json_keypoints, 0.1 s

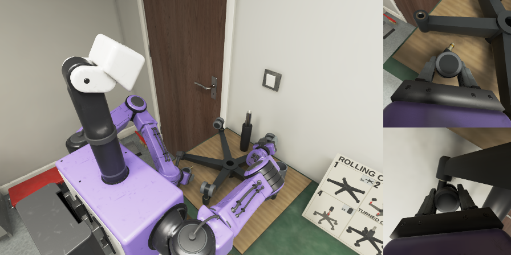R 802 -95 129, 97 18 -18, -25 86 -44, 49. L 394 104 69, 65 22 -72, 27 -96 -5, 53. Base. Camera -94 -414 904, 57 55 -62, 68 -74 -3
{"right": {"points": [685.7, -116.8, 150.7, 810.1, -124.6, 144.1, 793.0, -64.6, 113.8]}, "left": {"points": [315.3, 77.2, 155.5, 403.4, 69.0, 66.7, 383.7, 138.8, 70.4]}, "base": [0.0, 0.0, 0.000]}

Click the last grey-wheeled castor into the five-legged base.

{"right": {"points": [684.1, -114.9, 151.0, 807.4, -119.8, 142.1, 793.1, -67.6, 116.7]}, "left": {"points": [324.3, 87.9, 194.9, 400.8, 87.9, 97.3, 396.5, 148.1, 114.0]}}
